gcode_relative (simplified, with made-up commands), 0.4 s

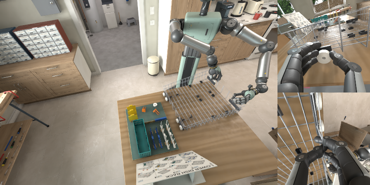R 428 224 166, -3 44 -90, -47 78 40, 0, tips 0 1 140, 23 -12 139, 0 10 147, -23 -3 143. L 594 378 114, 56 -81 -18, -81 -48 -34, 25, tips 0 23 145, 23 -15 145, 0 -20 146, -23 -21 147. Base. Camera 1438 -126 1014, -61 -27 -75, -31 95 -10

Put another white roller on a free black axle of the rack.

T2 G91 G1 X6.6 Y-9.8 Z-1.7 A0.0 B0.0 C0.0 S9.9
T2 M100 (thumb) 0.0 0.8 1.0
T2 M100 (index) 0.0 -1.1 0.0
